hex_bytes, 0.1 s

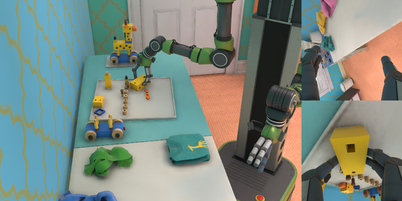R -93 990 1661, -21 94 -25, 77 1 -64, 48, tips 0 -32 145, 12 33 146, -12 33 147. L 328 851 854, -45 66 -59, 40 75 53, 126, tips 0 75 145, 12 -74 147, -12 -74 147. Base. Camera 1029, -2 56 83, 100 4 0

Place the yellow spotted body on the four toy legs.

7C280378480380280EBC4800800800800800800800800800800800800800800800000800800800800800800800800800800800800
